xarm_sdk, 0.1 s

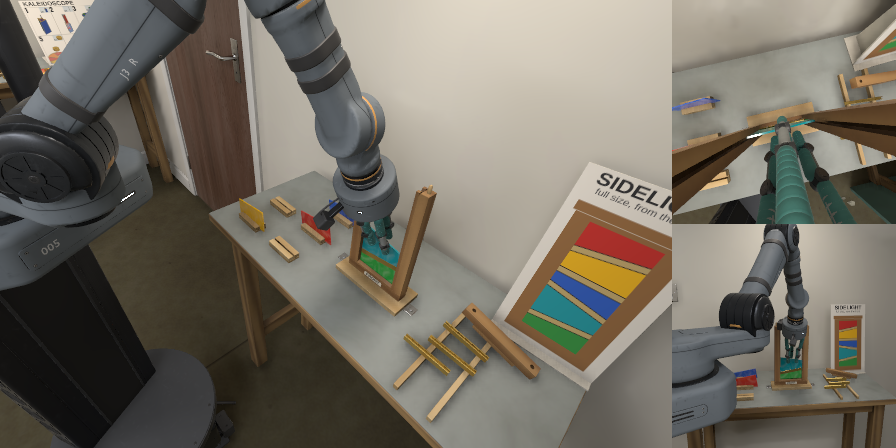R 567 300 136, 20 35 -91, 98 2 22, 26. Base. Camera 627 -220 591, -23 74 -63, 94 34 7
arm.set_servo_cartesian([566.6, 299.9, 136.4, 166.4, -20.0, 95.9])
arm.set_gripper_position(174)
base.move(0.0, 0.0, 0.0)

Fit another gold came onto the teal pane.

arm.set_servo_cartesian([564.5, 296.4, 144.4, 166.5, -20.0, 95.8])
base.move(0.0, 0.1, 0.0)
